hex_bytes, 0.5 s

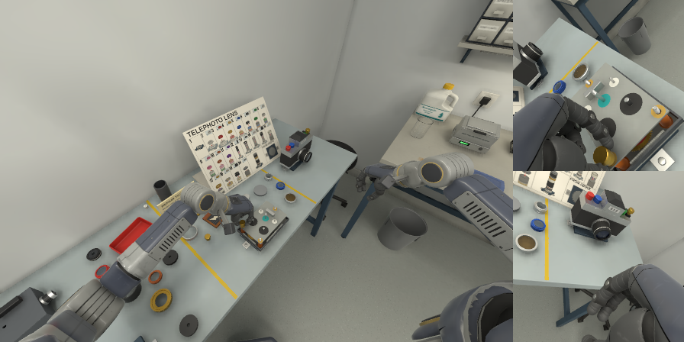R 344 509 411, 0 100 0, -28 0 96, 21, tips 14 29 124, 23 64 125, 7 65 125, -10 40 66, -21 39 60. L -48 627 375, 0 100 0, -81 -1 -59, 3, tips 6 -33 125, 25 -56 125, 7 -44 71, -10 -41 65, -22 -40 57. Base. Camera 701, 0 71 71, 100 0 0

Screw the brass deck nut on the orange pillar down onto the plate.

800800800800800800C79800800800800800800800800800800800800800800800800800800800800800E368018DF80F7FB72E822800800800800800800800800800800800800
